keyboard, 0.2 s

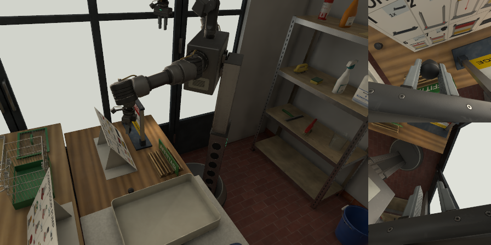R -106 418 1598, 0 100 0, -85 0 53, 29. L -264 897 1130, -6 100 -3, 10 3 99, 32. Base. Camera 1165, 4 59 81, 100 -7 0

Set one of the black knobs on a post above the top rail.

L> a9 r23 w48 i1 q18 l1 x10
